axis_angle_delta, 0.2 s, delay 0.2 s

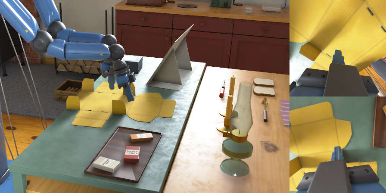R 668 -95 82, 30 3 -95, 1 -100 -3, 0. L 540 58 67, 5 -2 -100, -86 -50 -4, 0. Base. Camera 999 -1733 819, -15 91 -40, 98 17 3

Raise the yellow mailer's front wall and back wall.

right position: 0.6 -1.5 -3.0; rotation: -0.49 -0.87 -0.08 2.8
left position: -0.3 -1.6 -3.3; rotation: 0.07 0.09 -0.99 29.5; gripper: 5.2
base: 0.0 0.0 0.0
